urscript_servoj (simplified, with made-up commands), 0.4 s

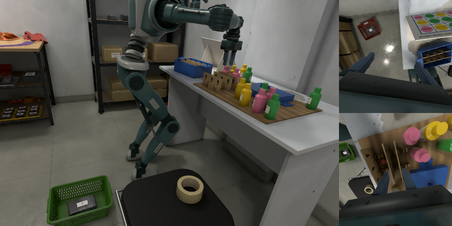R joints 85 71 -88 116 -93 88 -51, 395 -313 901, 0 1 -100, 99 12 0, 36. L joints 136 51 -125 83 -64 96 10, 482 351 1108, 1 0 -100, -26 -97 0, 110. Torso joints 355. Base. Camera -321 -1284 1119, 33 84 -43, 94 -34 7
right: servoj([1.4818, 1.2347, -1.5384, 2.0333, -1.6171, 1.5318, -0.8909])
right: rq_move(172)
left: servoj([2.3712, 0.8913, -2.1738, 1.4433, -1.1137, 1.6801, 0.1715])
left: rq_move(0)
set_torso([0.355])
set_base([0.000, 0.000, 0.0000])

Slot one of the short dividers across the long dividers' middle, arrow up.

right: servoj([1.3817, 1.2688, -1.5856, 2.0813, -1.7130, 1.4223, -0.8631])
right: rq_move(204)
left: servoj([2.3704, 0.8909, -2.1739, 1.4421, -1.1137, 1.6799, 0.1706])
